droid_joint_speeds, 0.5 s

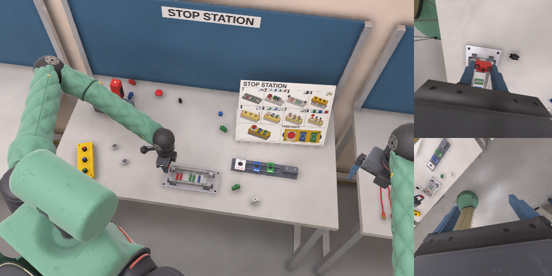R joints 128 75 -97 106 -71 116 -145, 605 -533 649, 0 0 -100, 0 -100 0, 110. L joints 81 49 -108 128 -112 75 17, 543 154 97, 0 0 -100, 92 40 0, 35. Torso joints 839. Base. Camera 1 -429 1525, 45 31 -84, 59 -80 2

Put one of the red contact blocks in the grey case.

[0.00, 0.00, 0.00, 0.01, 0.00, 0.00, 0.01, 0.00, -0.08, -0.16, 0.01, -0.14, -0.05, -0.02, 0.19, 0.77, 0.000, 0.000, 0.000, 0.000]
